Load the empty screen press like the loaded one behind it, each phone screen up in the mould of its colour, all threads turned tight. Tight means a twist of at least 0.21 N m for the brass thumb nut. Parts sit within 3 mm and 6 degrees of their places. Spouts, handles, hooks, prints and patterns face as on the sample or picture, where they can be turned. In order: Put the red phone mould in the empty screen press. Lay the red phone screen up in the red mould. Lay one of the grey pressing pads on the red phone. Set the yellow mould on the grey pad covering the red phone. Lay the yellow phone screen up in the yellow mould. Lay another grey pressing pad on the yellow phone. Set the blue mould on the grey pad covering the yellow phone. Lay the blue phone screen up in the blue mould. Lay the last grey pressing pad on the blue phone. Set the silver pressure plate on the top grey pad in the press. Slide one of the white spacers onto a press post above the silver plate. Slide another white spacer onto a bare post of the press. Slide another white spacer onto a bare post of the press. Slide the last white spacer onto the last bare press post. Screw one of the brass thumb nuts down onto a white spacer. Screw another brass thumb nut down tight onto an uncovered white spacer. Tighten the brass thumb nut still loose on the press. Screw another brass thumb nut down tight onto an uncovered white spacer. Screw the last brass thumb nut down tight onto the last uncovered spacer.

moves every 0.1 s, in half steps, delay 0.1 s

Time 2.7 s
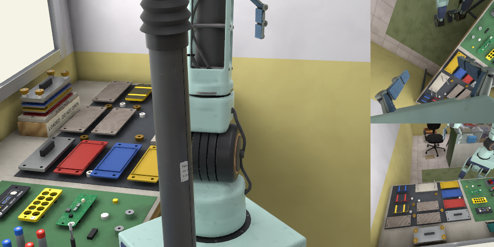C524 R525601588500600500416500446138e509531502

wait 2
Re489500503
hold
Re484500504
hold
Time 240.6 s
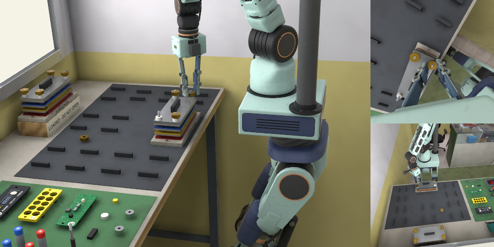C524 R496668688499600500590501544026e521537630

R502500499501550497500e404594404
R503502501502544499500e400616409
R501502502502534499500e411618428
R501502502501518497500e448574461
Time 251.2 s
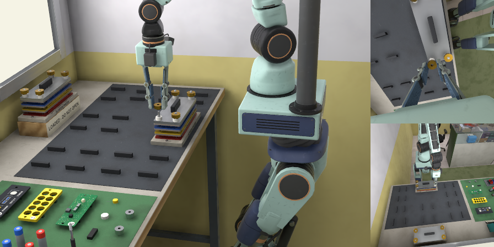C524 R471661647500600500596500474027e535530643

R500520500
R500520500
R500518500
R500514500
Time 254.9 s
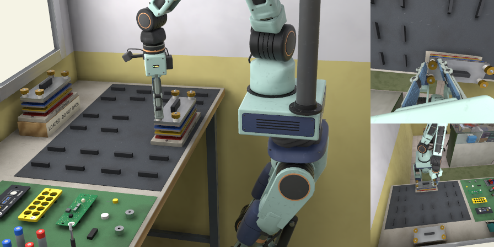C524 R471667647500600500483500599035e528538615

R498500501500394500500
R500500500500392500500
R500500500500392500500
R500500500500390500500
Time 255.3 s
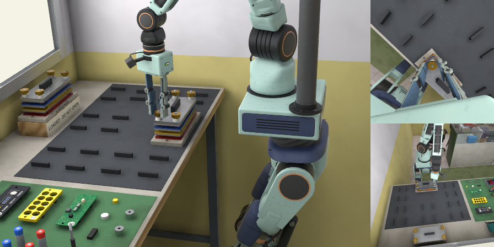C524 R471667647500600500418500557035e529535625

R500500500500390500500
R500500500500390500500
R500500500500390500500
R500500500502392499500
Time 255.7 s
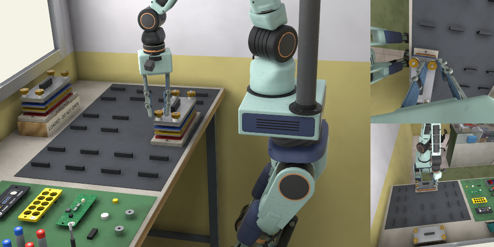C524 R471667647500600500403500477035e530533632

R500500500502392499500
R499500498499392498500
R500500500499392498500e499500510
R500500500500392500500
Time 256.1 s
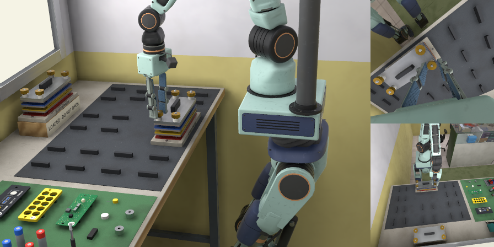C524 R471667647500600500443500418035e530532636

R500500500500392500500
R500500500500390500500
R500500500500392500500
R500500500500390500500
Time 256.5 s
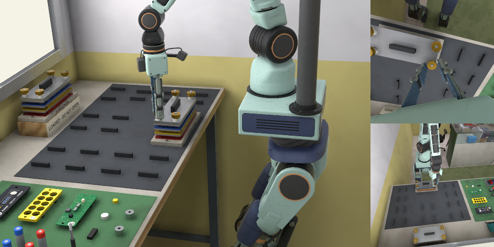C524 R471667647500600500532500405035e530532639

R500500500500388500500
R500500500500392500500
R500500500502392499500
R500500500502390499500
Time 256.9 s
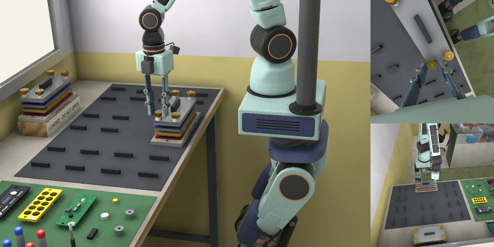C524 R471667647500600500592500460035e530532642

R500500500500392500500
R500500500500394500500
R500500500500412500500
R500500500500432500482e499500498
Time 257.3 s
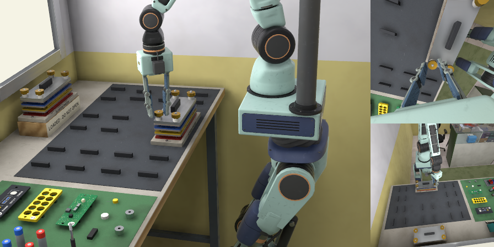C524 R471667647500600500592500540035e530532645

R501500502500462500500
R501500502500486500500
hold
hold
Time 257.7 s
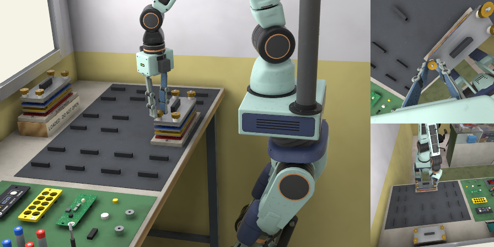C524 R471667648500600500573500568027e530532645

R498500501500528500500
R498500501500558500500
R498500501500584500500
R498500501500600500500
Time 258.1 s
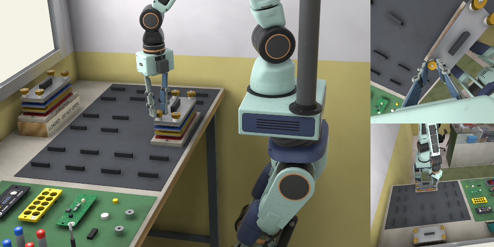C524 R471667648500600500586500551027e530532644

R500500500500610500500
R500500500500608500500
R500500500500608500500
R500500500500608500500
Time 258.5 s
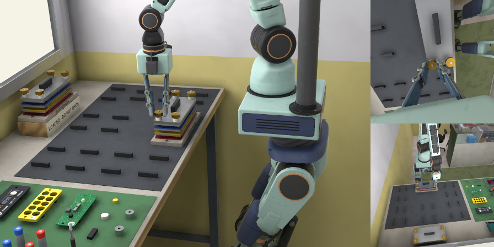C524 R471667648500600500597500474027e530532642

R500500500501610502500
R500500500501610502500
R500500500500612500500e501502483
R500500500500610500500
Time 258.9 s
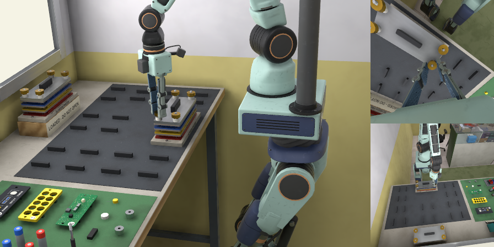C524 R471667648500600500546500411027e530532640

R500498500500612500500
R500498500500608500500
R500498500501608502500
R500498500501610502500e499500479
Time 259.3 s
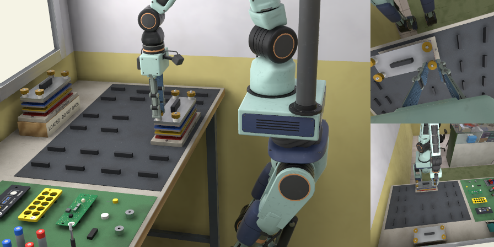C524 R471667648500600500465500406027e530533637

R500498500500612500500
R500498500500610500500
R500498500500612500500
R500498500500610500500
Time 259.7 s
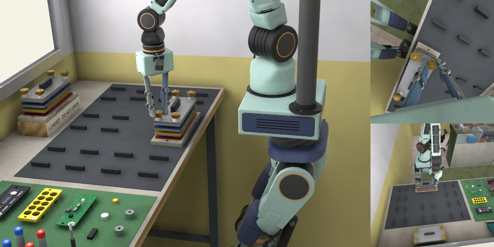C524 R471667648500600500407500463027e529533632

R500498500501610502500e501506471
R500498500501608502500
R500498500501610502500
R500498500500610500500
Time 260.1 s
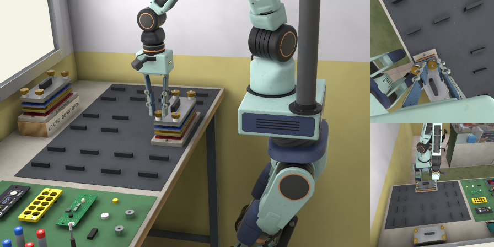C524 R471667648500600500410500544027e529534627

R500498500500610500500
R500498500500606500500e497518453
R500498500500592500500
R500498500503570501510
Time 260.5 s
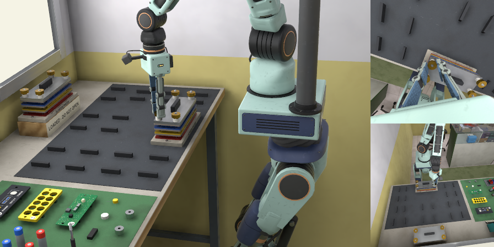C524 R471667648500600499471501596027e528537618

R500498500503538501508
R500498500500504500500
R501500502500472500500
R501502502500446500500
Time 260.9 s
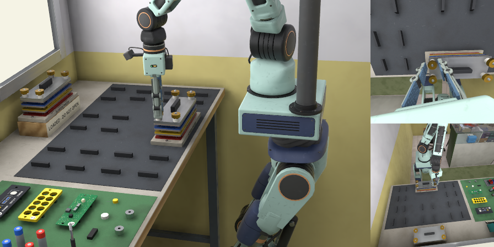C524 R471667647500600500502500600035e528539614

R502502499502420499500
R500500500502400499500
R498498501500392500500
R500500500499392498500
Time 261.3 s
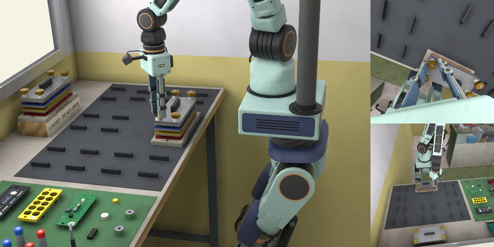C524 R471667647500600501447499585035e529536621

R500500500499390498500
R500500500500390500500
R500500500500390500500
R500500500500392500500
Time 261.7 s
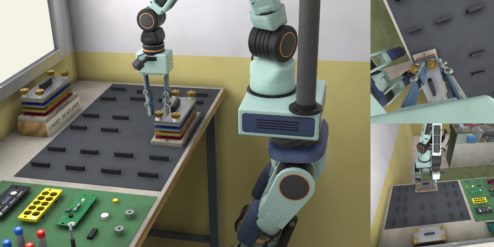C524 R471667648500600500402500518035e530534629

R499498498500390500500
R500500500499390498500
R500500500499392498500
R500500500500392500500
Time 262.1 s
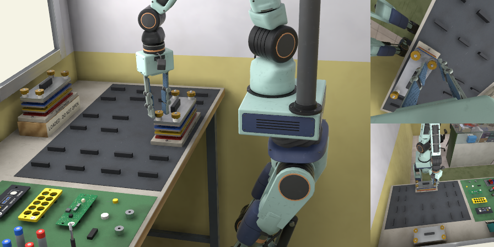C524 R471667647500600500415500448035e530533635

R500500500500392500500e501498509
R500500500500392500500
R500500500500390500500
R501500502500392500500
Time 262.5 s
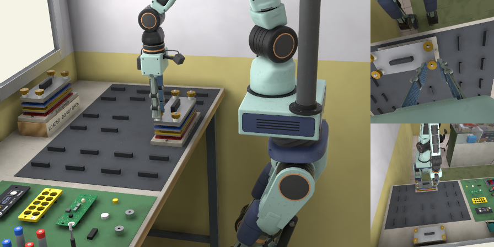C524 R471667647500600500491500400035e530532638

R500500500500390500500
R499500498500388500500
R500500500500390500500
R500500500500390500500
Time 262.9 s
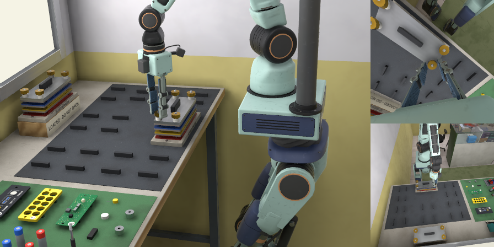C524 R471667647500600500568500427035e530532641

R500500500502390499500
R500500500502390499500
R500500500500392500500
R500500500500394500500
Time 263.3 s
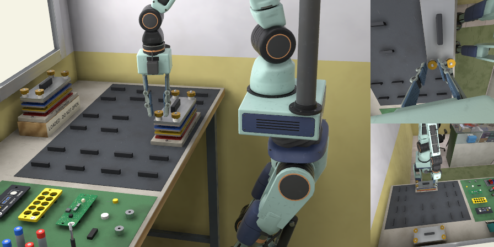C524 R471667647500600500600500501035e530532644

R500500500500412500500e501500502
R500500500500434500482
R500500500500462500500
R500502500500486500500
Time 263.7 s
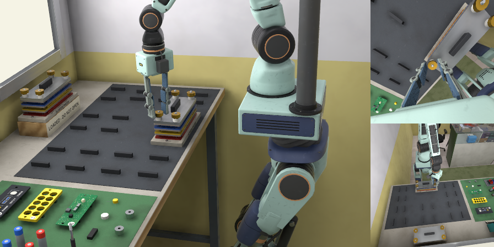C524 R471667647500600500578500563035e530532645

hold
hold
R500502500500500500500
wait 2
R500502500500528500500
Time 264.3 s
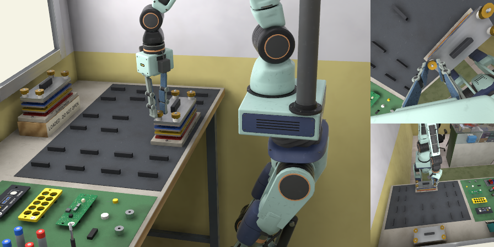C524 R471667648500600500573500568027e530532645

R500502500500558500500
R500502500500584500500
R500502500498602501500
R500502500498610501500
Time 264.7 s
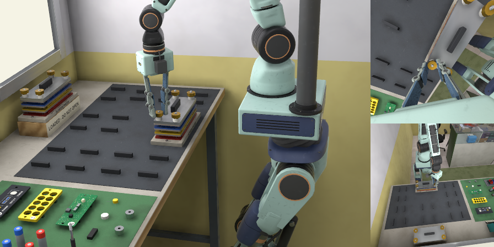C524 R471667648500600500593500536027e530532644

R499502498500614500500
R499502498500612500500
R499502498500610500500
R500502500500610500500e498500482
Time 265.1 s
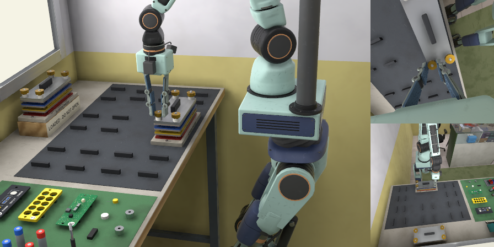C524 R471667648500600500589500455027e530532642

R500502500500610500500
R500502500500610500500
R500502500500610500500
R500500500501610502500
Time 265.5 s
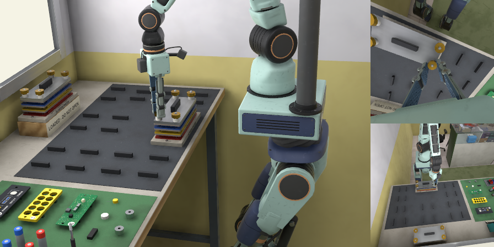C524 R471667648500600500527500404027e530532639

R498500501501610502500
R498500501500610500500
R498500501500610500500e497504476
R498500501500610500500
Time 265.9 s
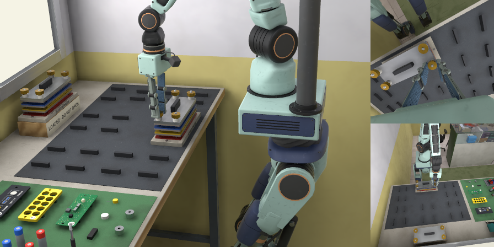C524 R471667648500600500446500416027e530533636

R500500500501610502500
R500500500501610502500
R500500500500608500500
R500500500500612500500
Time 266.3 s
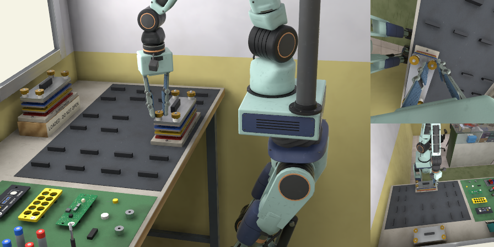C524 R471667647500600500402500482027e529533631

R500500500500612500500e497508464
R500500500500610500500
R500500500501610502500
R500500500502608499500
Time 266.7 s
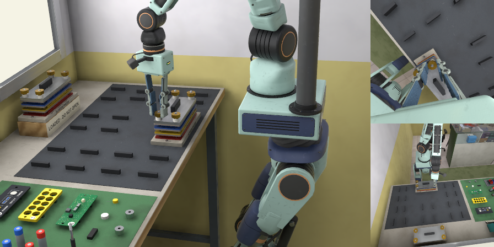C524 R471667647500600499422500562027e529535625

R500500500502606499500
R500500500502592499500
R501500502501568502510
R500500500501538502508
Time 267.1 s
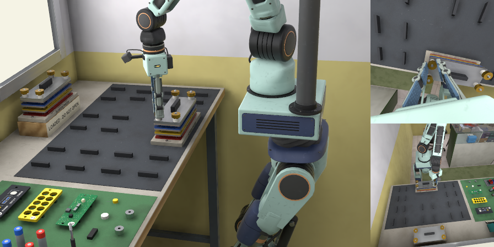C524 R471667647500600500486500599027e528538616

R500500500500506500500
R500500500502470499500
R501500502502442499500
R500500500500416500500
